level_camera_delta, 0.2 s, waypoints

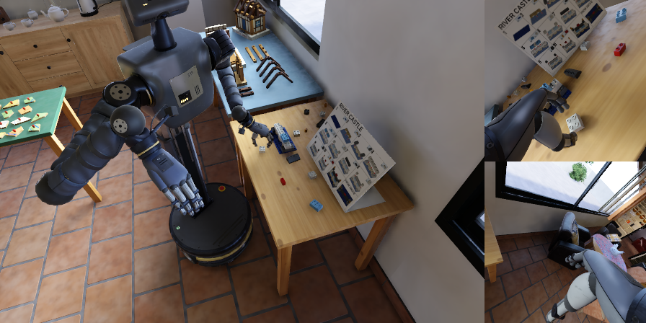R -200 576 439, 0 100 0, 75 0 -67, 96, tips 15 -12 123, 21 106 124, 4 106 125, -13 107 122, -28 104 102. L 17 1028 1071, 0 100 0, -100 0 8, 47, tips 15 -16 124, 23 -78 125, 6 -78 125, -10 -40 66, -21 -39 60. Base. Camera 1075, -6 73 68, 100 8 0

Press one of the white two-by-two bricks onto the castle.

R500500500 L500518500500500500492t500496500i500505500m500505500r500500500l500500500 B500500500
